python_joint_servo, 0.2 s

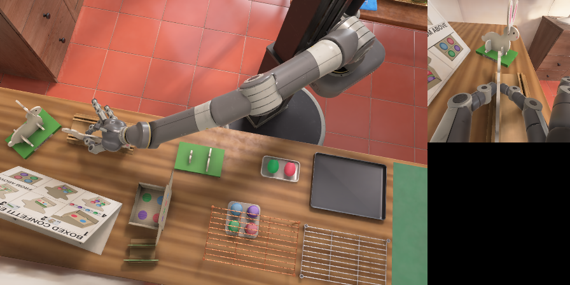R joints 86 76 -32 57 127 -16 19, -237 -863 87, -60 -60 -53, -71 71 0, 1, tips 0 -15 176, 30 123 159, 0 10 178, -30 125 157. Torso joints 767. Base. Camera 303 -770 1315, -21 21 -96, 57 82 6
arm.servo_j([1.494, 1.333, -0.556, 1.001, 2.218, -0.287, 0.329])
arm.gripper.move(0.001)
arm.move_thumb(0.000, -0.015, 0.176)
arm.move_index(0.030, 0.123, 0.159)
arm.move_middle(0.000, 0.010, 0.178)
arm.move_ring(-0.030, 0.125, 0.157)
torso.move(0.767)
base.move(0.000, 0.000, 0.000)

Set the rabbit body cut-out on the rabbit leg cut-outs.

arm.gripper.move(0.000)
arm.move_thumb(0.000, 0.015, 0.158)
arm.move_index(0.030, 0.115, 0.165)
arm.move_middle(0.000, -0.034, 0.147)
arm.move_ring(-0.030, 0.118, 0.163)
